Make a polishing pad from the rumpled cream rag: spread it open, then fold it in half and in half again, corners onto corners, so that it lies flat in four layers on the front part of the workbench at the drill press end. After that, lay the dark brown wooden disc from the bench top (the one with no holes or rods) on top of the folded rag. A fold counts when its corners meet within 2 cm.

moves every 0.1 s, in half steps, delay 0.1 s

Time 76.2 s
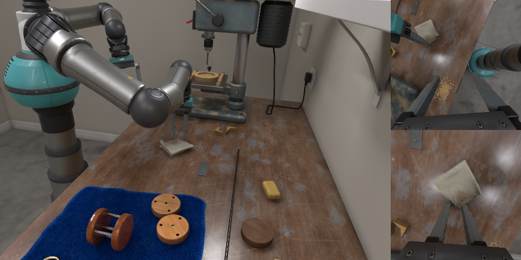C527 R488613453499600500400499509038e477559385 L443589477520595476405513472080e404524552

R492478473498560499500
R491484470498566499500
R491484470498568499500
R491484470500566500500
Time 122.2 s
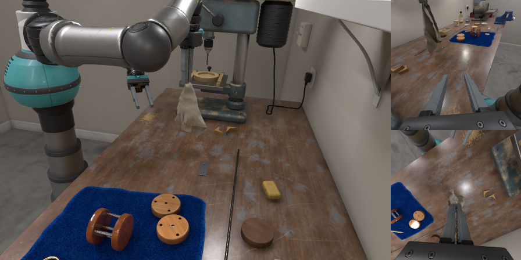C527 R495560438500600500569500572002e478525377 L458596474535546418408500461040e379559556

R500500500500470500500 L513496490493498497500
R500500500501460498500 L516496488493496497500
R500500500501450498500 L522496486491496496500
R500500500500442500500 L527494484487496494500
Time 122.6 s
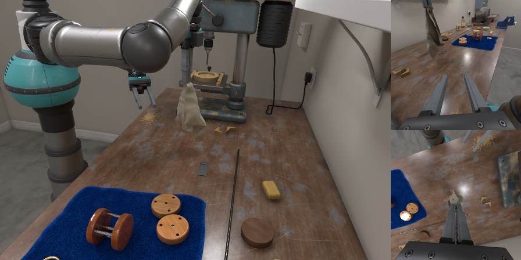C527 R494560438500600500546500589002e478526377 L461595472538540417409500459040e381562555

R500500500500436500500 L529492480485494494500
R500500500501436498500 L530492481485494494500
R500500500501436498500 L529492480487496494500
R500500500500440500500 L528494482487496494500
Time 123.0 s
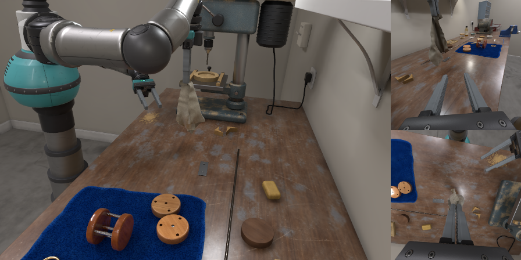C527 R494560438500600500507500600002e478526377 L467593468542531415410500456040e383566552

R500500500500448500500 L524496486489494495500
R500500500501456498500 L518496488492496494500
R500500500501468498500 L513496490494498495500
R500500500500476500500 L510498491495498498500
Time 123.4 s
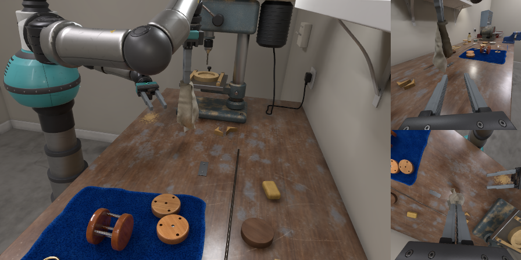C527 R495560438500600500468500595002e478527377 L472592465545522414412500453040e385572547

R500500500500484500500 L506498496
R500500500500490500500 L503498497498498499500
Re497492497
hold
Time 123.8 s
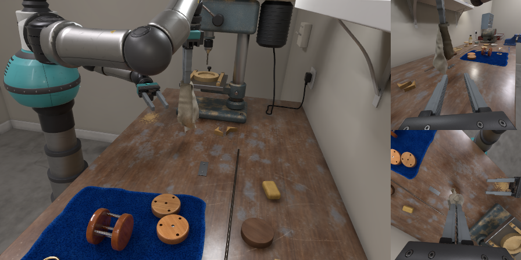C527 R495560438499600500460500592002e478527377 L473592464547520414412500452040e385573546

hold
hold
hold
hold
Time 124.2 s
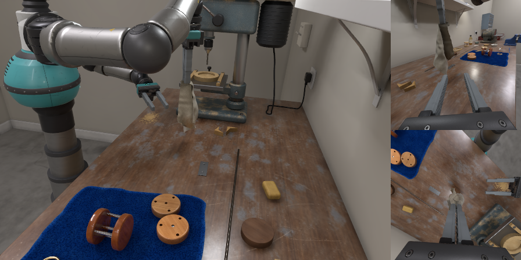C527 R495560438499600500460500592002e478526377 L473592464547520414412500452040e385574546

hold
hold
hold
hold
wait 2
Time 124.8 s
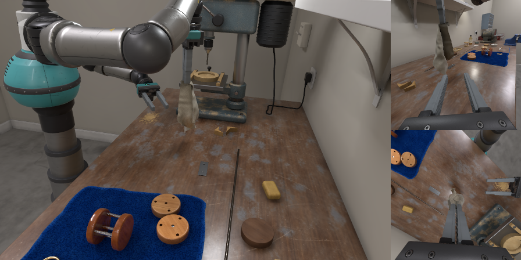C527 R495560438499600500460500592002e478526377 L473592464547520414412500452040e385573546

R500500500500502500500 L503500499499500502503
R500500500500508500500 L503500497
R500500500500516500500 L502500495497498503500
R500500500498524499500 L504498491495498506500
R500500500498536499500 L508498486491496509500
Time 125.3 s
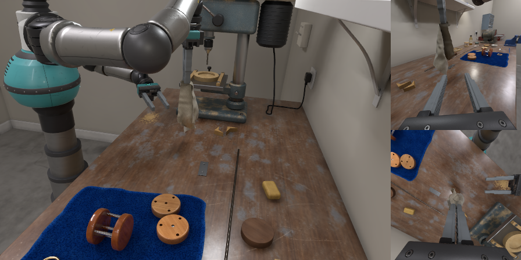C527 R495560438500600500468500595002e478526377 L474592464547520414413497451043e386574546

R500500500500548500500 L514498484490494513500
R500500500500562500500 L514498478486492516500
R500500500500572500500 L515498476486492518500
R500500500499576502500 L518500475483492519500
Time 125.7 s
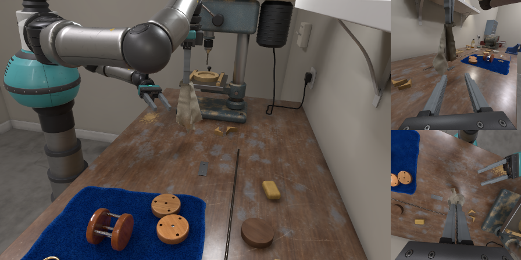C527 R495560438500600500507500600002e478526377 L476591459549517415416484449043e389575544

R500500500501576503500 L518498475483490519500
R500500500499574502500 L516498474485490519500
R500500500499572502500 L516496474485492519500
R500500500500566500500 L514498478486492518500
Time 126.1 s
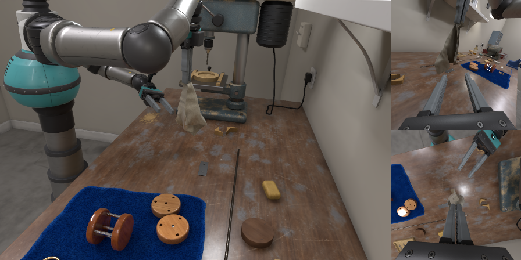C527 R495560438500600500553500585002e478526377 L479591455552514416422468446043e392575542

R500500500500560500500 L513498480487492514500
R500500500500550500500 L511498485491494511500
R500500500499540502500 L509500489493496510500
R500500500499528502500 L506500492495496506500
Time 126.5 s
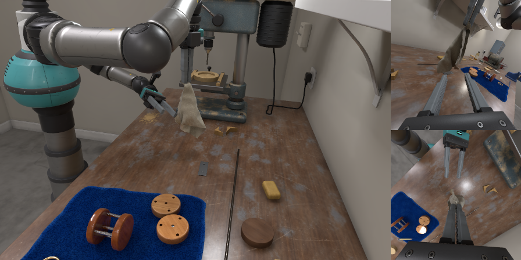C527 R495560438500600500584500554002e478526377 L482591450555512417429454446043e396576540

R500500500500518500500 L503500493496498505500
R500500500500510500500
L503500499499500502500
R500500500500502500500
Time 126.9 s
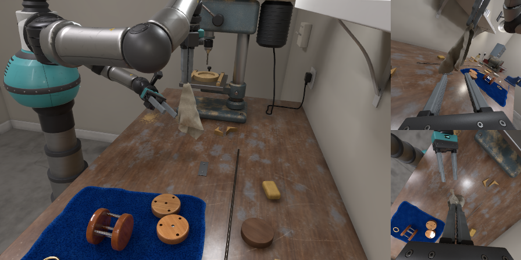C527 R495560438500600500592500540002e478526377 L483591449556512418432450447043e397575539

hold
hold
hold
hold
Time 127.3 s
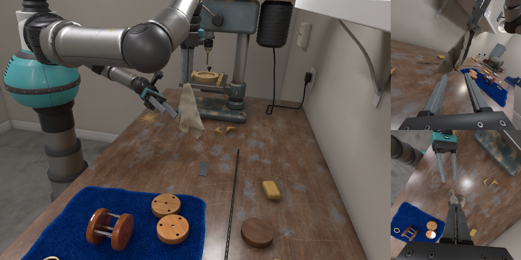C527 R495560438500600500592500540002e478526377 L484591449556512418432450447043e397575539

hold
hold
hold
hold
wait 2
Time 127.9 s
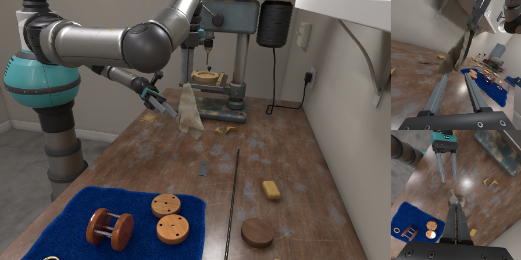C527 R495560438500600500592500540002e478526377 L483591449556512418432450447043e397575539

hold
L503500493500500500497
L508500486
L517502477
L523504469
L526506461500498500500
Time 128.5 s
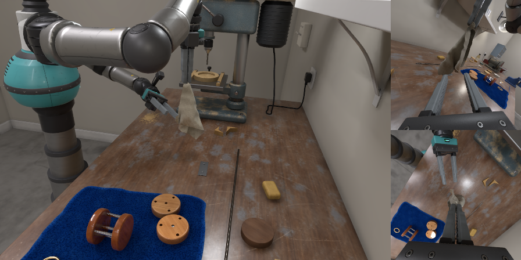C527 R495560438500600500592500540002e478526377 L486591445556512418432450447040e402575536

L524504460
L521504468
L517504477500500500495
L510502487
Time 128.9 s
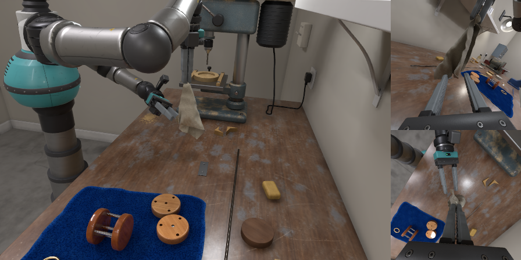C527 R495560438500600500592500540002e478526377 L491592438556512418432450446040e407576530

L502500495500500500495
hold
L500500500500500500495
hold
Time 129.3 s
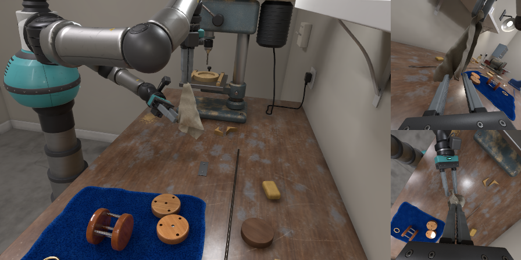C527 R495560438500600500592500540002e478526377 L492592437556512418432450446027e408576530

L500500500500500500495
hold
L499500502500500500495
Re497492497
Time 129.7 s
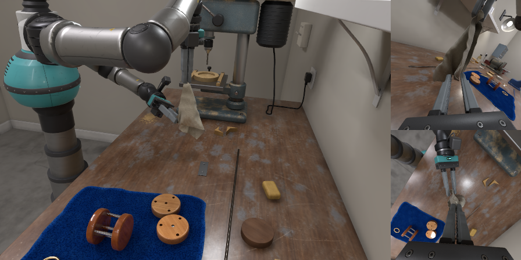C527 R495560438500600500592500540002e478526377 L492592437556512418432450446017e408576530

L500500500500500500495
hold
L500500500500500500497
hold
